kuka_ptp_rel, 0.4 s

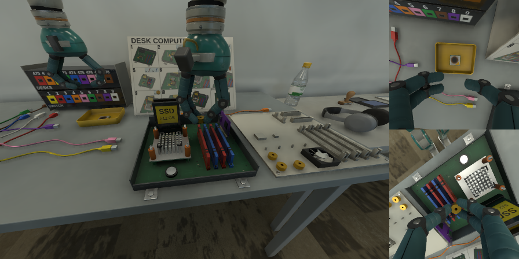R joints 96 45 -81 101 90 -81 16, 448 -65 103, 0 0 -100, 50 87 0, 8, tips 0 -12 145, 12 12 146, -12 13 146. L joints 91 46 -70 52 -94 84 -62, 647 263 125, 9 1 -100, 6 -100 -1, 33, tips 0 26 130, 12 -24 131, -12 -25 131. Torso joints 467. Base. Head -8 33. Camera 196 -13 235, 83 -12 -54, -14 -99 0

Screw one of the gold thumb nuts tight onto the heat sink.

R: PTP_REL {A1 2.61, A2 -12.34, A3 -0.13, A4 -14.36, A5 0.99, A6 -0.78, A7 -42.84}
R: GRIP(0.0)
L: PTP_REL {A1 -0.14, A2 -0.26, A3 -0.07, A4 -0.30, A5 -0.02, A6 -0.07, A7 -0.10}
L: GRIP(33.3)
